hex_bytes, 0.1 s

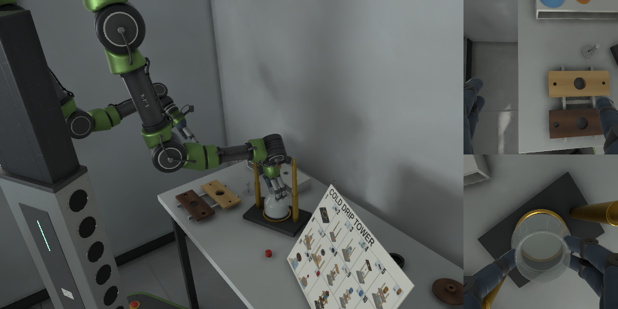R 76 853 1227, 13 99 3, 39 -2 -92, 47, tips 0 -31 144, 12 33 146, -12 32 146. L -237 750 1503, 39 91 11, 43 -7 -90, 126, tips 0 75 145, 12 -74 147, -12 -74 147. Base. Camera 1690, -5 48 87, 100 10 0

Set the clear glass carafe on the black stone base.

7F8800816800800800BE68008008008008008008008008007FC8017FB800800800000800800800800800800800800800800800800
